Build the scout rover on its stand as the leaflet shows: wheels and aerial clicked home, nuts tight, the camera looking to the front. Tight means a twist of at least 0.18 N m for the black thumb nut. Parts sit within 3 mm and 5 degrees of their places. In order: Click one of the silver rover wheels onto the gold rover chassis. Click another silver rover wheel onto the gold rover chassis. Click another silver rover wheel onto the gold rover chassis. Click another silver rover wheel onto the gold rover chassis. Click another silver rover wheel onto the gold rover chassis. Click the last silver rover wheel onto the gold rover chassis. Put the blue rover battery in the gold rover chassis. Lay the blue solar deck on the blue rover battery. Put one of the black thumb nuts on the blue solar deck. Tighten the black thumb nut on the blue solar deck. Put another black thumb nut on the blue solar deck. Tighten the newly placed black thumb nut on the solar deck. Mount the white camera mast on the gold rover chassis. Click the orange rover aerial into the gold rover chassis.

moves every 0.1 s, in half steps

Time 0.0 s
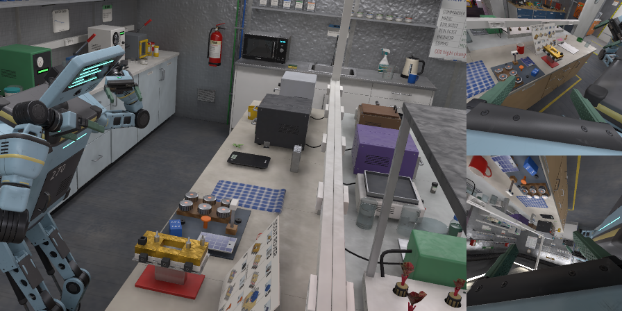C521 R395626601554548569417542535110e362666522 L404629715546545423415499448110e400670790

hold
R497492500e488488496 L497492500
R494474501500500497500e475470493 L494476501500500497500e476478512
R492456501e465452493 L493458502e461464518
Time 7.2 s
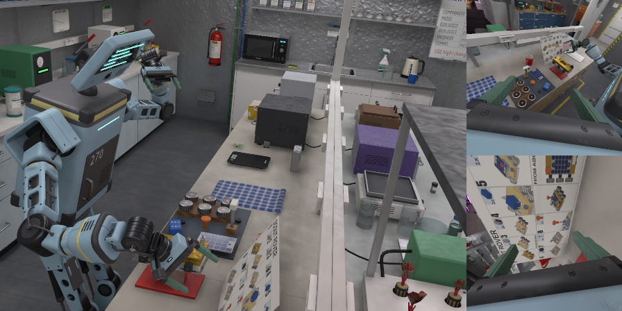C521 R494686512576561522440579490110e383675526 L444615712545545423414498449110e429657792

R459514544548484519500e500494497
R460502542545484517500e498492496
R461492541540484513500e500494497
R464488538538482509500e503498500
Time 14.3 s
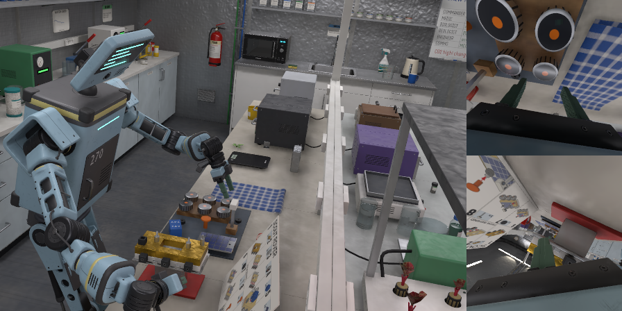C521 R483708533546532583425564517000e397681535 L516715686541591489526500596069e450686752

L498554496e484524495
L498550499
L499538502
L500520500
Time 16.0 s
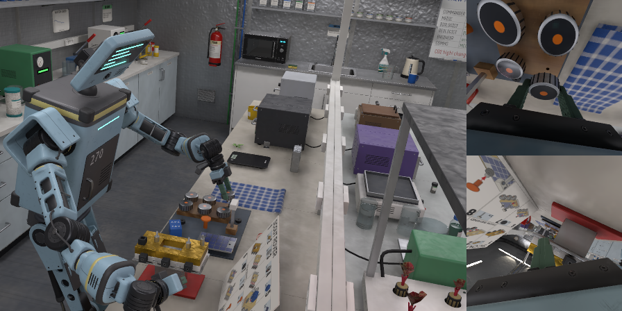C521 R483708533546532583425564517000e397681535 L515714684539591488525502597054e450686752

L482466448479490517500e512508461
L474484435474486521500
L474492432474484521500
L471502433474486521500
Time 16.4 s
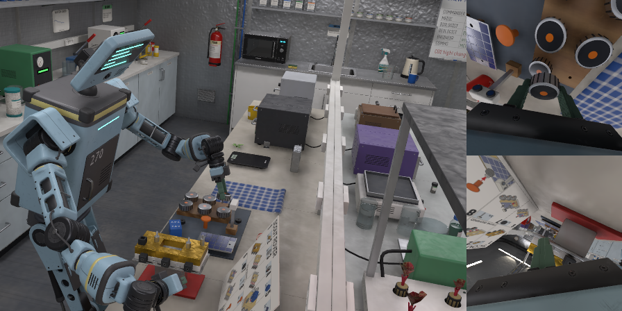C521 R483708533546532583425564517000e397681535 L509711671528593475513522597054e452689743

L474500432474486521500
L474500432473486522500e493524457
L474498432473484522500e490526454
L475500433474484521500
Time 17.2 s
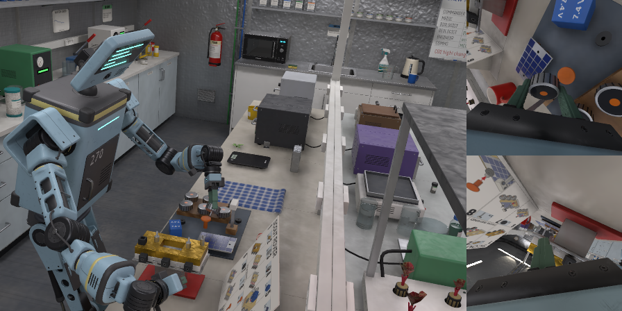C521 R483708533546532583425564517000e397681535 L499711641508582443480557579054e448698725

L484496432474486521500e481520455
L484496432474486521500
L487496432474484521500
L489494431473484519500
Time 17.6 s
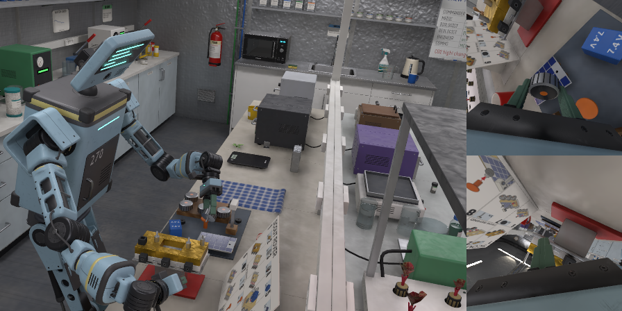C521 R483708533546532583425564517000e397681535 L496710626504571429462566564054e444701716

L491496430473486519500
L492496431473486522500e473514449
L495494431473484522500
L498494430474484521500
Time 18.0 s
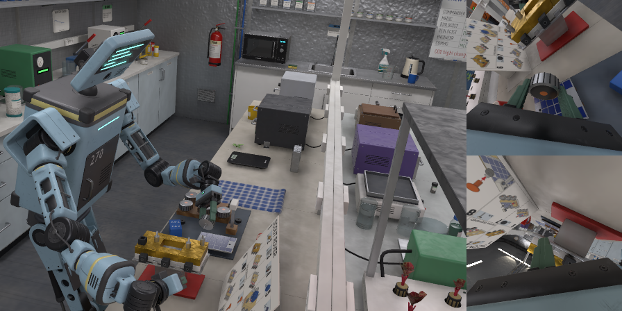C521 R483708533546532583425564517000e397681535 L495709611502555417444570545054e439704706

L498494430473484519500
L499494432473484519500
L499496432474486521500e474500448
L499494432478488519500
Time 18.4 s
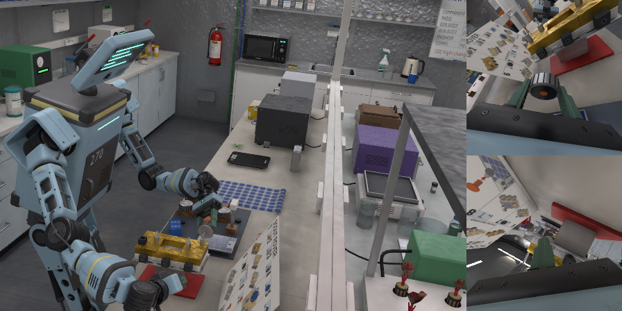C521 R483708533546532583425564517000e397681535 L494708596504539408430567525054e434704695

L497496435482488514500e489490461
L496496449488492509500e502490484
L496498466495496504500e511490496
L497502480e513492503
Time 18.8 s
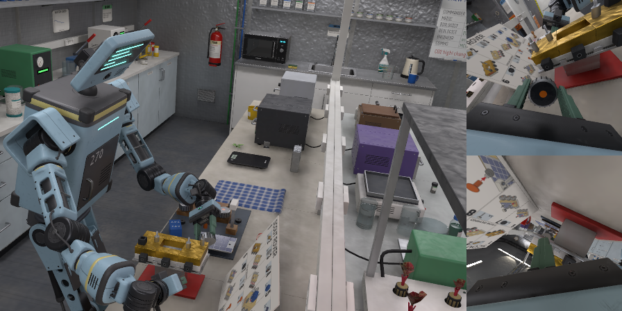C521 R483708533546532583425564517000e397681535 L494707586507533406425564517054e434702690

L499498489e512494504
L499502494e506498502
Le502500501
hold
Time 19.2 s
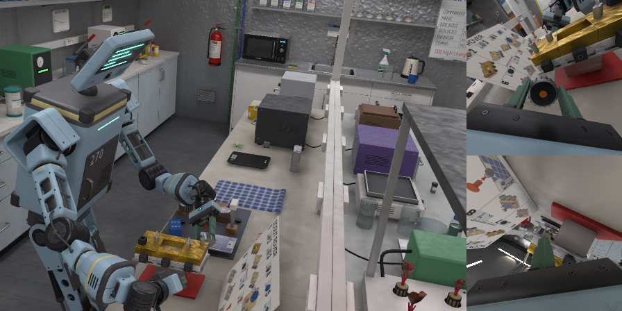C521 R483708533546532583425564517000e397681535 L493707585507533406425564517054e436701691

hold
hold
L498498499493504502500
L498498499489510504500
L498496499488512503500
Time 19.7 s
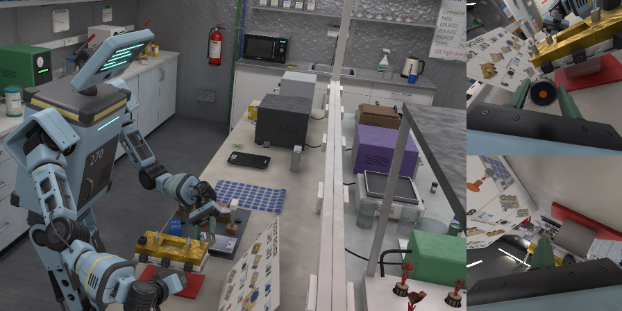C521 R483708533546532583425564517000e397681535 L493707585503529404425564517054e436701690

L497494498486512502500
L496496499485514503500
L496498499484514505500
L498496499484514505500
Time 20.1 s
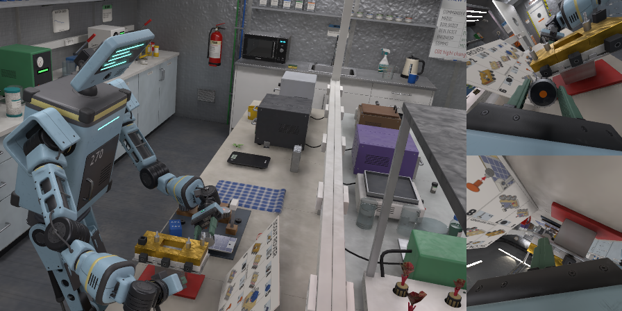C521 R483708533546532583425564517000e397681535 L492706585493518402425564517054e437699689

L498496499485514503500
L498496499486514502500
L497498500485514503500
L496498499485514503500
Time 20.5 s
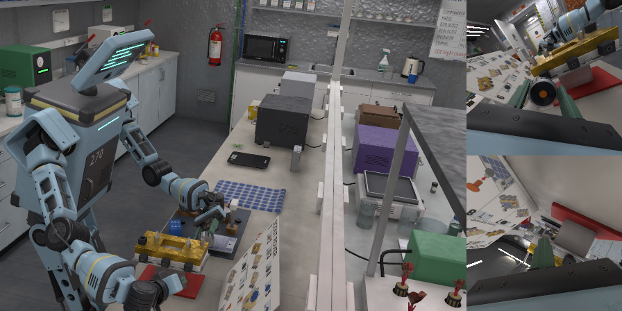C521 R483708533546532583425564517000e397681535 L492705584482506402425564517054e441694685

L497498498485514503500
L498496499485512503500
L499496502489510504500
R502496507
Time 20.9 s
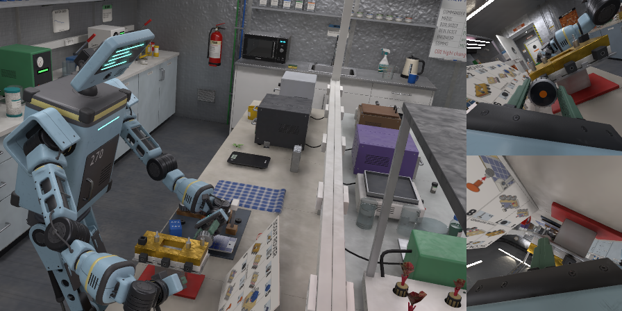C521 R483708533546532583425564517000e397681535 L491705584474495404425564517054e446684680

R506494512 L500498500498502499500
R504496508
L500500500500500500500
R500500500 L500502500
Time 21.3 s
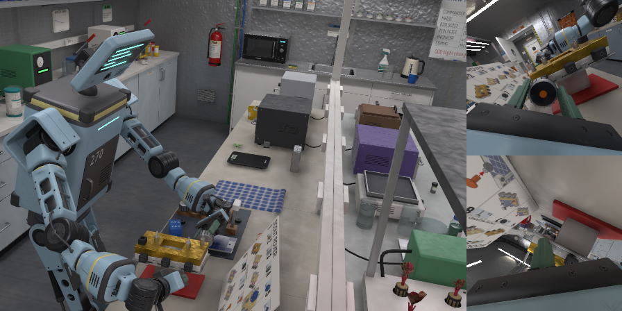C521 R484707535546532583425564517000e397681535 L491704584473494404425564517054e447682680

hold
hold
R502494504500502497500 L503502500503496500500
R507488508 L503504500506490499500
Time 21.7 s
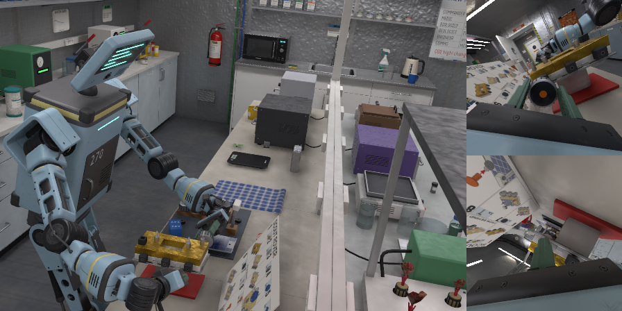C521 R484706535547532582426565518000e396682535 L491705584475496403425564517054e446684680

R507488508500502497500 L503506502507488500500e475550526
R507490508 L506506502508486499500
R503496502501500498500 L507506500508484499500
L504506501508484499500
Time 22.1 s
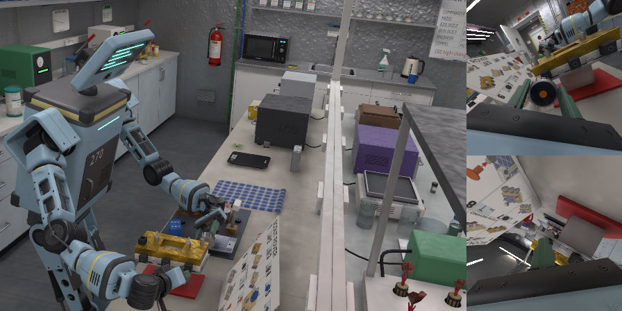C521 R485704536548531582427566518000e395683535 L493706584485502401424563513054e441693685

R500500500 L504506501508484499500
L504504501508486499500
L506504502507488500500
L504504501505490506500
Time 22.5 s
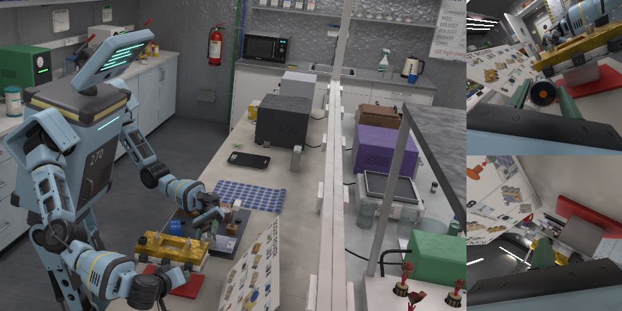C521 R485704536548530582427566518000e395683535 L494707585495508400422563509054e438699689

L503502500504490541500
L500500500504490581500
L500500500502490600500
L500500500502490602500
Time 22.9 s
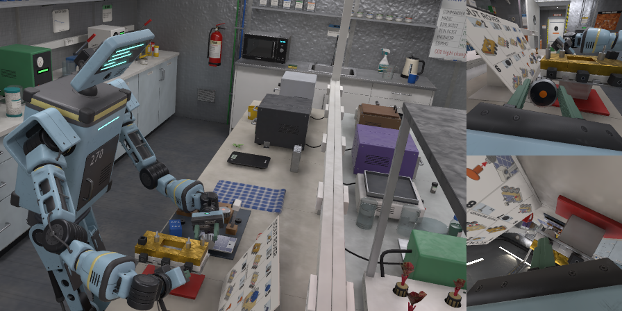C521 R485704536548530582427566518000e395683535 L494707585497509400401510504054e437700689

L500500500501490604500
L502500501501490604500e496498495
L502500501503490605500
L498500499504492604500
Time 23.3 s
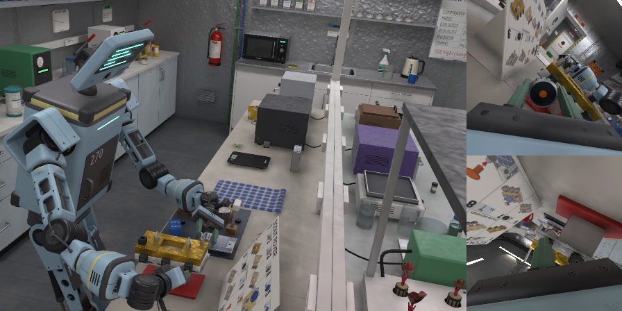C521 R485704536548530582427566518000e395682535 L494707585497509400422437497054e437699689

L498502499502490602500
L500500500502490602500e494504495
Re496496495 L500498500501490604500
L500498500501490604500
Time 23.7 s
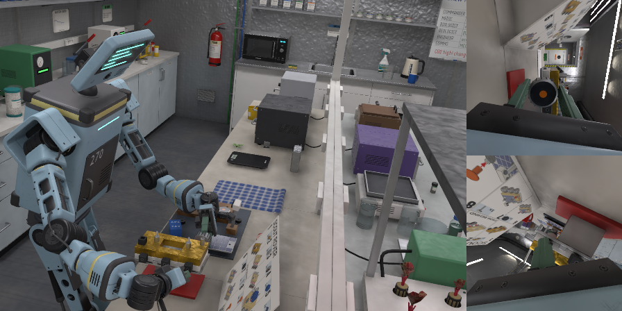C521 R485704536548531582427566518000e395682535 L494707585497509400488401492054e436700688

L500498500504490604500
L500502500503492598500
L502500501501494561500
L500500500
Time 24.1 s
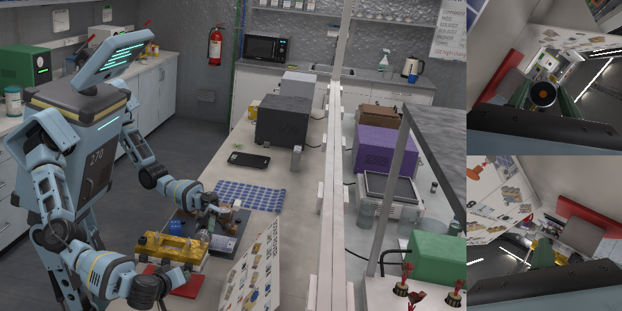C521 R485704536548531582427566518000e395682535 L494707585497509400542410490054e436699688

hold
L500500500500500500500
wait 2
L501500496
L501500488500502500500
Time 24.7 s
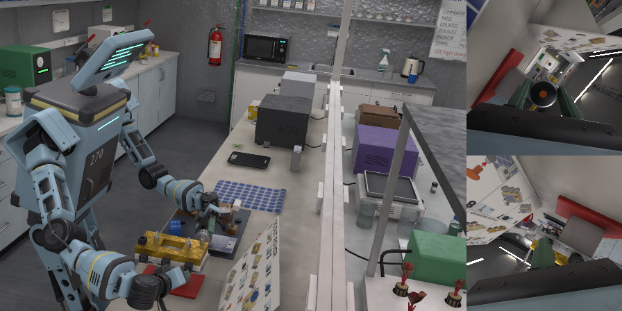C521 R485704536548531582427566518000e395682535 L494707584497509400543410490054e436699688

L501500486
L501500488
R501500506 L500498490
R501500511 L499498489e507494500
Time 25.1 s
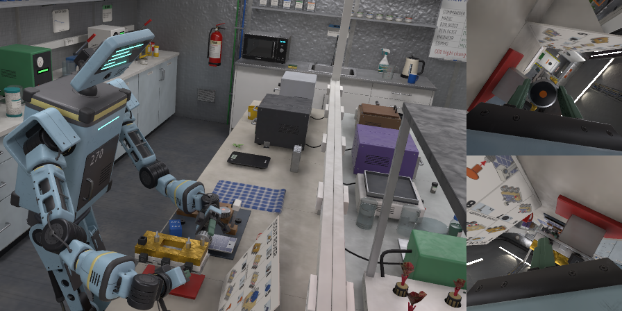C521 R485704537548531582427566518000e395682535 L494707581496509400543410490054e437697686

R502500514 L496500489
R503500512 L497502490
hold
R502500501
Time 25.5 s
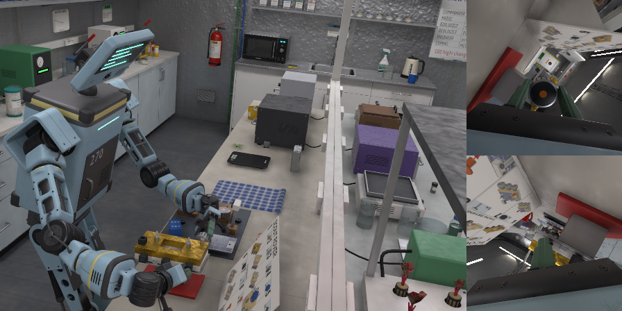C521 R486704539548531582427566518000e394683535 L493707580496509400542410490054e438696685

R502500501
hold
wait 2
Le510498510
Le518494519
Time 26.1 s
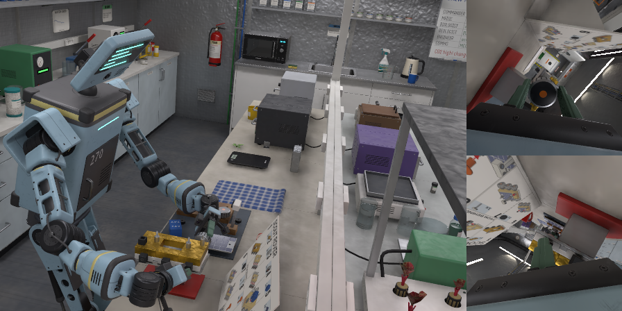C521 R486704539548531582427566518000e394683535 L493707580496509400542410490054e439696686

L500500500500500500500e523492523
Le523492523
L502502501e523490523
Le523488520
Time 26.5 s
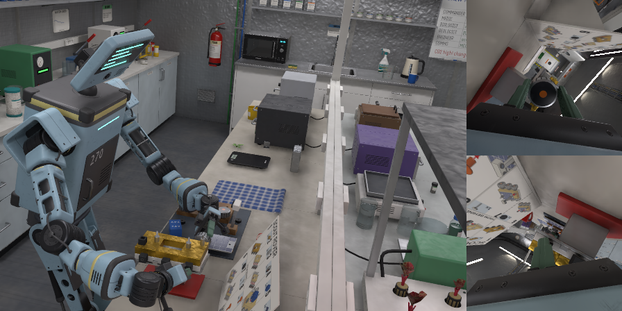C521 R486704539548530582427566518000e394683535 L493707580496508400542410491054e443694690

Le521486519
Le521486519
Le522484517
L501502498
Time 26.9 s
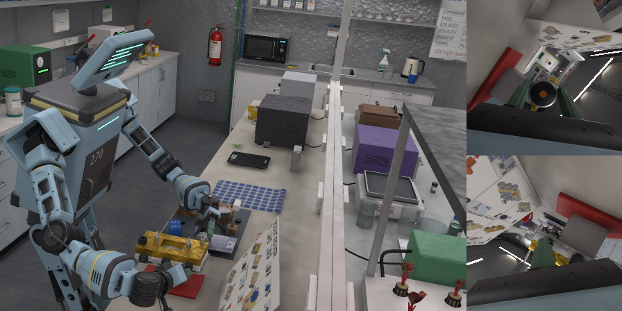C521 R486704539548530582427566518000e394683535 L493707580496508400542410491054e448691694

L499502492
R502502504 L498502483
R504502511 L495502476
R507504518 L495502476
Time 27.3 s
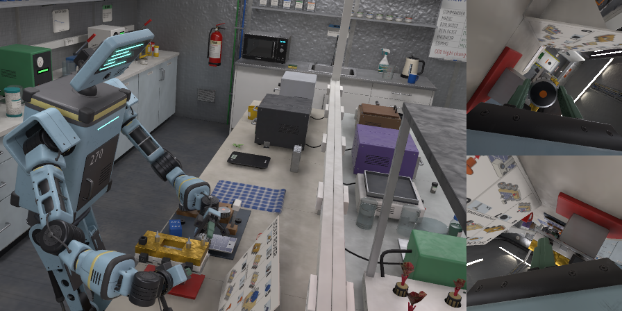C521 R486704539549531582427566519000e394684535 L493707577496508400542410491054e448690692

R511506526 L495504474
R513506533502498501500 L494504468
R515508537 L494504462
R515510539 L493504460
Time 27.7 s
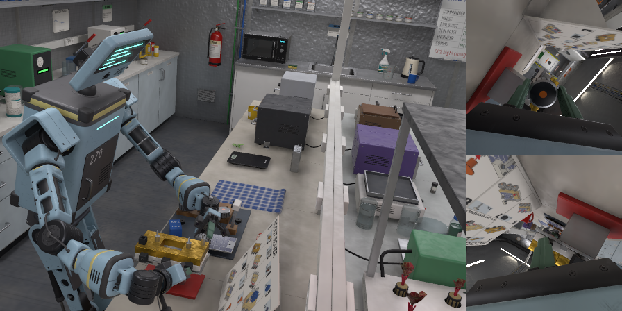C521 R486704539550531581427566519000e393684535 L493707577495508400542410491055e448689690

hold
R514508534 L494504468
R511506526 L495502481
R510504520 L495502486
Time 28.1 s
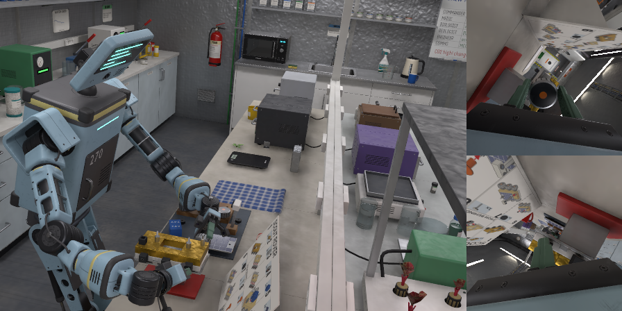C521 R486704539549531582427566519000e393684535 L493707576496508400542410491054e448689690

R508504519
hold
hold
R506502509 L498504493
R501500498 L498504499
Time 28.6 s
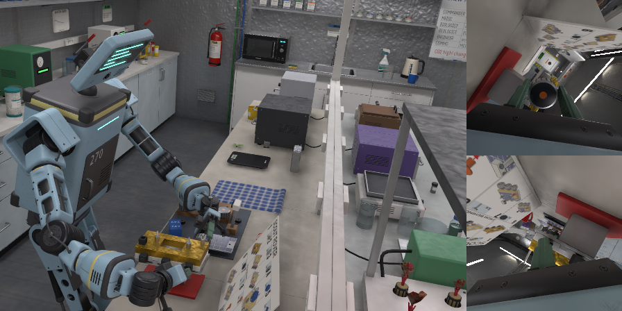C521 R486704539548531582427565518000e394684535 L493707576496508400542410491054e448689691

R499500494 L500504503
R499500489 L501504506
R499500489 L501504508
R499500492 L503504510
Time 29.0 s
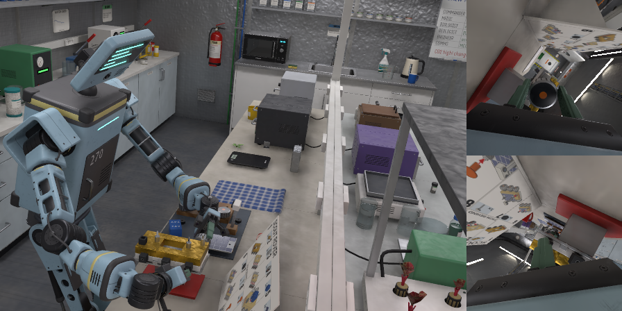C521 R485704537548530582427566518000e395683535 L493707577496508400542410491054e448690692

hold
hold
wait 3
L502504507500500503513
hold
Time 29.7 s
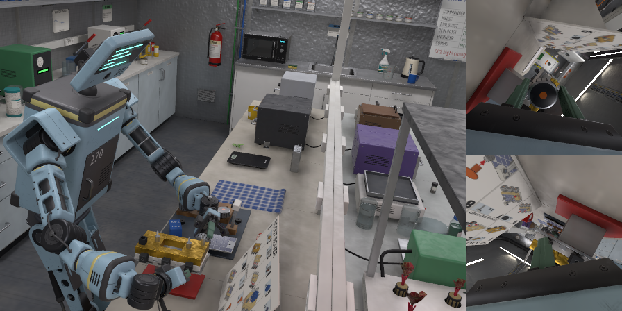C521 R485704537548530582427565518000e395682535 L493708577497508400543410491065e448690692

L501502506500502500500
hold
R495500494 L501498508500500500500
R485502483 L505496526
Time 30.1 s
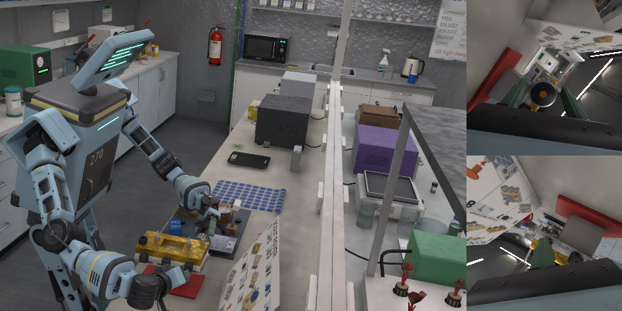C521 R485704536548530582427565518000e395682535 L494707579497508400543410491067e448690693

R469502489 L509492544501492506500
R452502506 L509486554502482517500
R443502522 L505480559502476524500
R445500523 L503476558502472524500e538472602
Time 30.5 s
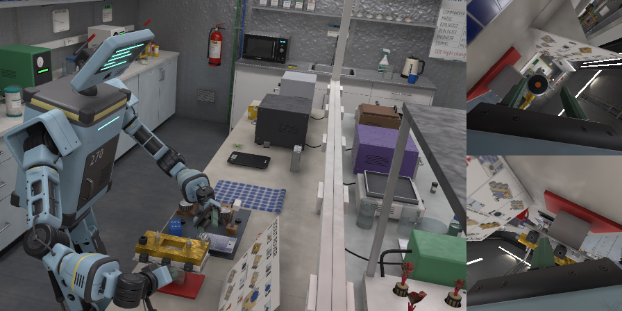C521 R474705538548531582427565518000e383686532 L496704591509511401554416496067e451693710

R455500519 L503478555502474524500
R473500512 L504484548501478521500
R484502508 L503488542500478520500
R488500506 L505490546501476521500
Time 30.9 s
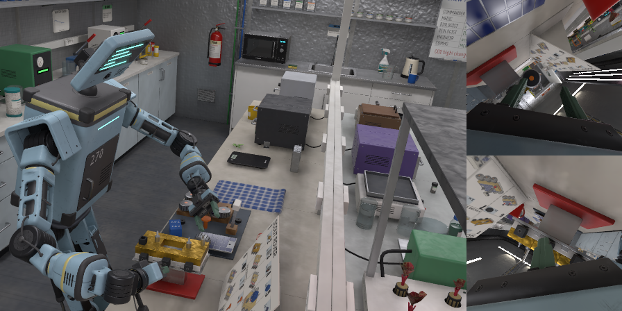C521 R469705540548531582427565518000e374688531 L496700601525514404567426506067e463676726

R490500503 L508492559505472524500
R494500501 L507496563505470526500
L507500563505470526500
L505504562505472526500
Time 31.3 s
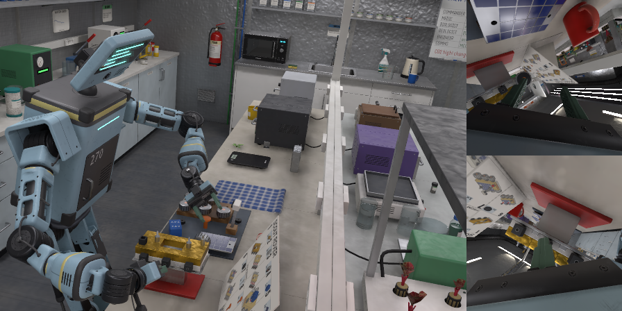C521 R468705541548530582427565518000e372688531 L497699614541524412577439519067e469656733

R500500500498500499500 L504504561503472525500
L503506562503470525500
L501506561503470525500e501464526
L502508560505472524500
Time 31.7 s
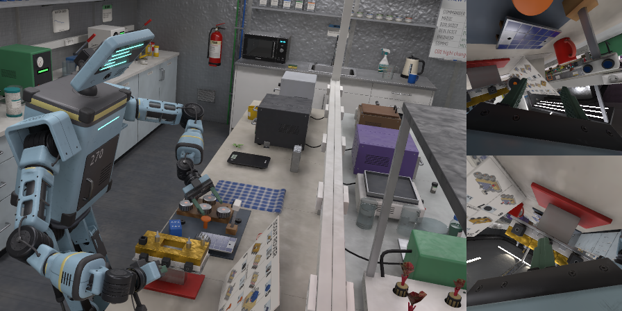C521 R467705541548531582427566518000e372688531 L498700627553535423581453535067e469648740

L502510560503472525500
L501510561503472525500
L501512564503470525500e493476525
L500510563503470525500
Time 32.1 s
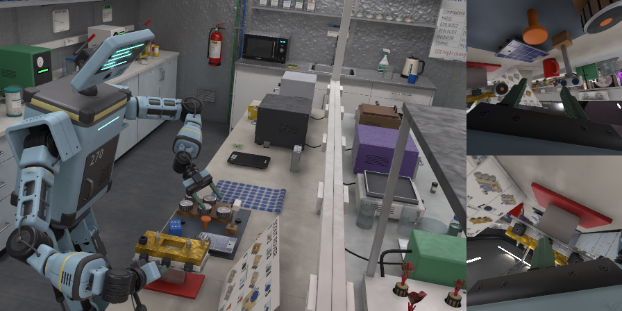C521 R468704541548531582427566518000e372688531 L498702641561547437579468552067e468643746

L498510562503470525500
L500512563505472526500
L500510563505472526500e492478524
Re498494496 L500510563503470525500e490476523
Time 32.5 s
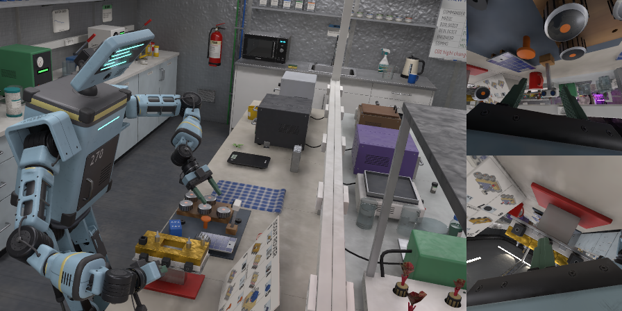C521 R468705541548531582427566518000e372688531 L498705654562561451571480567067e466639752

L495512562503470525500e490480523
L497510563503470525500
L495514562503472525500
L495508562503472525500
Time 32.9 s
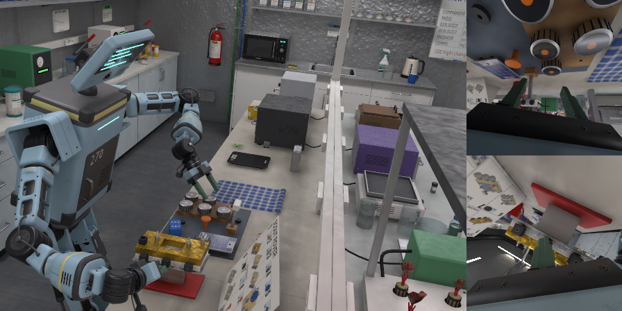C521 R468705540548531582427566518000e372687530 L497707668559574466558491581067e463636757

L495508562505470526500e486482525
L495510562505470526500e487482520
L495510562503472525500e485484526
L494512561503472525500
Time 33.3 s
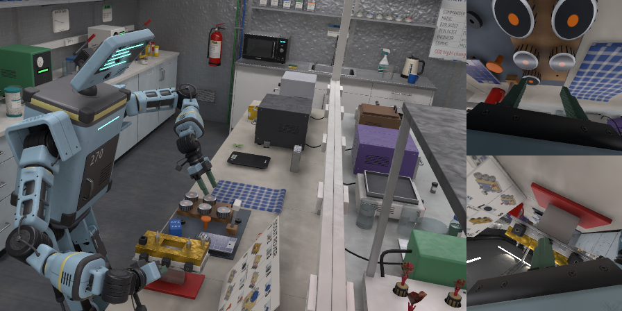C521 R468705541548531582427566518000e372687531 L496709682549585480540498592067e460633763

L493508555503474522500
L496512542502480517500
L498520526501488511500
L499522514502494507500
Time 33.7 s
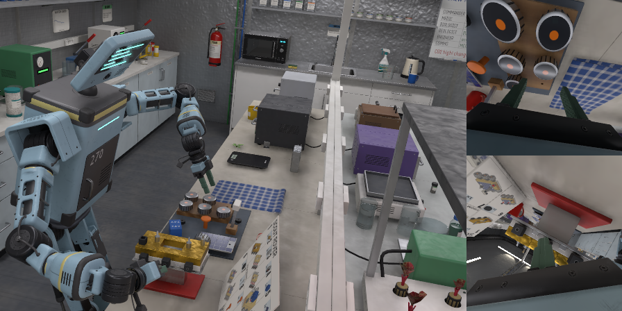C521 R468705541548531582427566518000e372687530 L496712689541590488528500596067e458633767

L501516506
L500510500
hold
hold
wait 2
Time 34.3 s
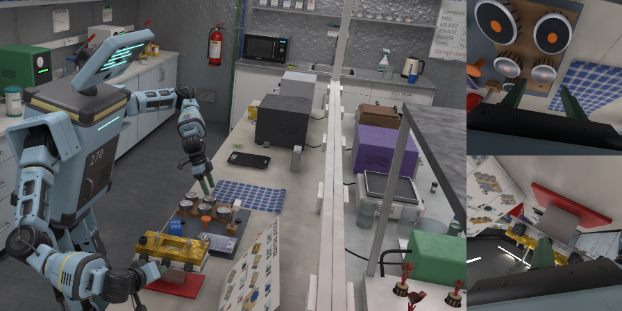C521 R468705541548531582427566518000e372687530 L496714690541591488528500596067e458634766

L502514497
L502528494
L502540494e509516484
L504542495e508516486
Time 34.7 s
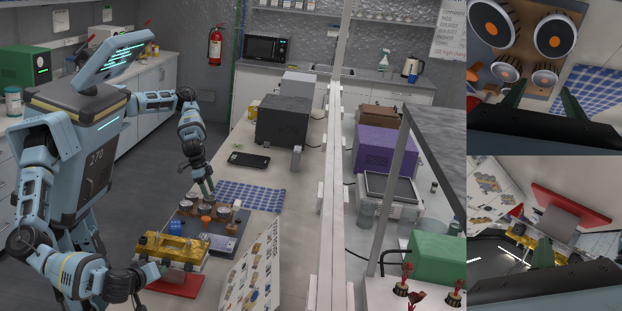C521 R468705541548531582427566518000e372687531 L496719689540591488528500596067e459636764

L501538498e506518489
L500532503e504516495
L500516500
hold
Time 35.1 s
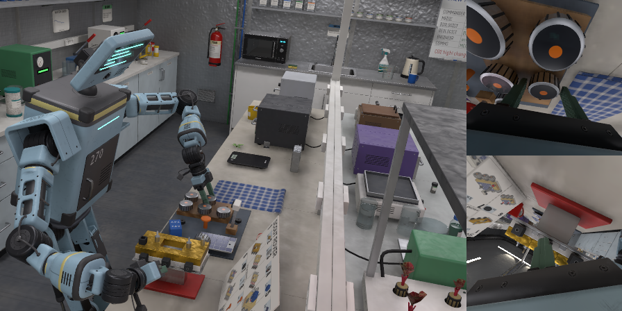C521 R468705541548531582427566518000e372687531 L496726689540591488528500596067e460639763

hold
L500500500500500500477
hold
hold
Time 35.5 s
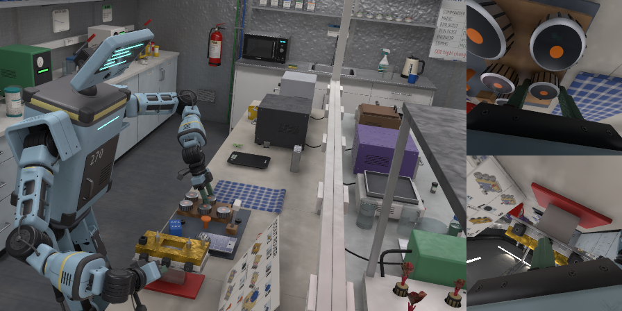C521 R468705541548531582427566518000e372687531 L496726688540591488528500596054e460639763

hold
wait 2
L500484500
L500464500
L500444497
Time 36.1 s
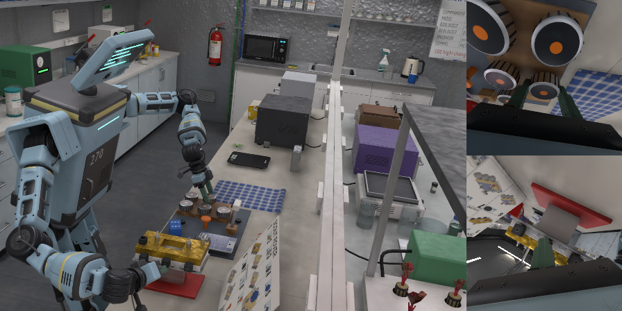C521 R468705541548531582427566518000e372687531 L496722688541591488528500596054e460638764

L496438492496500502500
L493448470488494509500e500474497
L487466447479488517500e510484480
L485486433476486522500
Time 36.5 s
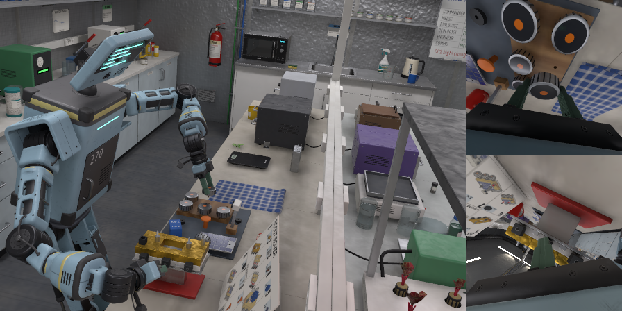C521 R467704541548531582427566518000e372687531 L495711682535592482523510597054e460633763

L485496431475486523500
L485498431473484522500
L484502432473484522500
L482502431474486521500e514518475
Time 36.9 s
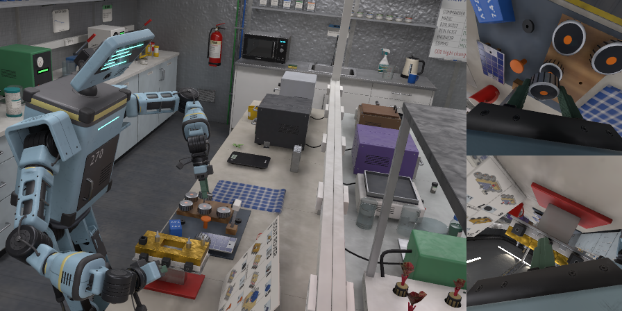C521 R468705541548531582427566518000e372687531 L491711668522592468509531595054e463636758

L484500432474486521500e511516476
R500500500 L485498431473484522500e511522476
L485496431473484522500e510524477
L484502432473486522500e508530476
